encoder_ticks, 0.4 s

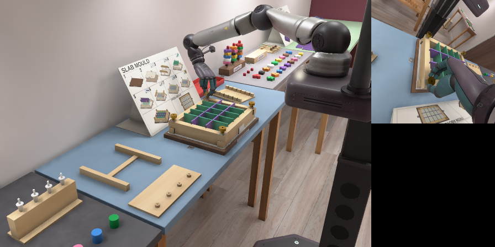R joints 33 87 52 43 137 -100 25, 569 -145 950, 1 0 -100, -91 41 0, 19, tips 14 29 124, 23 63 125, 6 63 125, -10 43 56, -22 42 51. Torso joints 861. Base. Camera -125 1206 1524, 46 -77 -44, -86 -52 1
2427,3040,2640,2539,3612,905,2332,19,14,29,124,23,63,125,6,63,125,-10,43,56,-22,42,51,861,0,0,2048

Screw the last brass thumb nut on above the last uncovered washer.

2427,3039,2640,2540,3611,906,2332,32,14,22,124,24,71,125,6,71,125,-10,41,60,-22,40,55,861,0,0,2048
